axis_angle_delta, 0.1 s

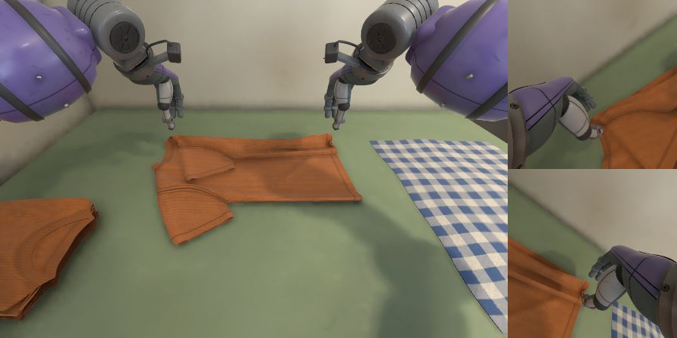R 690 -181 898, 2 0 -100, 100 -1 2, 38, tips 15 22 124, 21 74 125, 4 76 125, -13 75 122. L 691 178 899, 2 0 -100, -100 1 -2, 38, tips 15 -22 124, 21 -74 125, 4 -76 125, -13 -76 122. Base. Head 0 39. Camera 220 0 1132, 78 0 -63, 0 -100 0

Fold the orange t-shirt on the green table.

right position: 0.3 0.1 -0.9; rotation: 0.00 -1.00 0.00 1.0; gripper: 3.6; thumb: 0.0 -0.1 0.1; index: 0.0 -0.1 0.1; middle: 0.0 -0.1 0.1; ring: 0.0 -0.2 0.0
left position: 0.2 -0.1 -1.0; rotation: 0.00 -1.00 0.00 1.0; gripper: 3.6; thumb: 0.0 0.1 0.0; index: 0.0 0.1 0.0; middle: 0.0 0.2 0.0; ring: 0.0 0.4 0.0
base: 0.0 0.0 0.0
